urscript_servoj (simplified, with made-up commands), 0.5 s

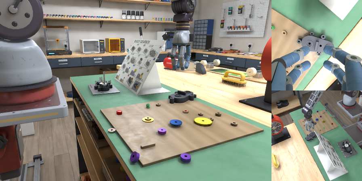R joints -14 42 90 -1 49 -20, 821 144 160, 0 -1 -100, 83 56 0, 28, tips 18 -22 147, 18 22 147, -18 22 146, -18 -22 147. Torso joints 520. Base. Camera 288 -566 289, 39 88 -27, 91 -41 0
servoj([-0.2397, 0.7272, 1.5672, -0.0160, 0.8481, -0.3404])
rq_move(198)
set_thumb([0.018, -0.022, 0.147])
set_index([0.018, 0.022, 0.147])
set_middle([-0.018, 0.022, 0.146])
set_ring([-0.018, -0.022, 0.147])
set_torso([0.520])
set_base([0.000, 0.000, 0.0000])

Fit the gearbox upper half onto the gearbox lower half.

servoj([-0.2097, 0.8460, 1.5672, 0.0056, 0.7325, -0.1594])
rq_move(199)
set_thumb([0.018, -0.023, 0.147])
set_ring([-0.018, -0.021, 0.146])
set_base([0.000, 0.000, -0.0001])
